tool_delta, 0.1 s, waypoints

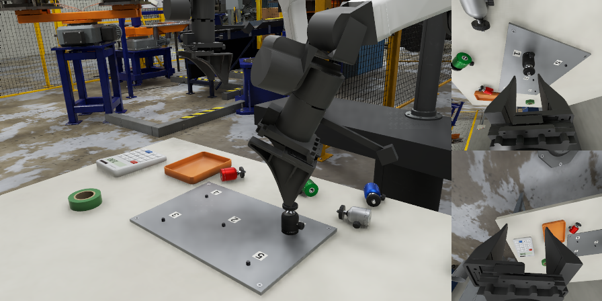R -26 173 1028, -6 100 -3, 46 0 -89, 75. L 93 280 559, -41 90 14, -31 1 -95, 44. Camera 354, -2 34 94, 100 5 0

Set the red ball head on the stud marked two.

R500500500500500499500 L461453504489492486500
